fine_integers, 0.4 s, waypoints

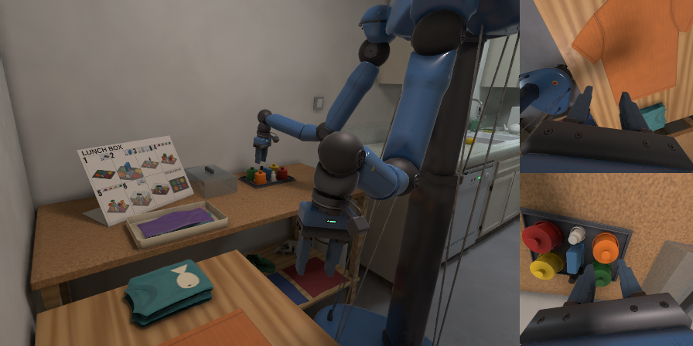R 505 -470 133, 7 -5 -100, 56 83 0, 40. L 404 529 183, 12 1 -99, 99 10 12, 47. Base. Camera 516 1019 516, -1 -96 -29, -100 0 2
50455,-46978,13271,9032,29191,-428,3977,40364,52892,18291,20465,22684,1409,4701,0,0,0

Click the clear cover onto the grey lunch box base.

50491,-46962,13395,9153,29142,-439,3977,40367,52893,18427,20636,22532,1419,4701,242,226,1
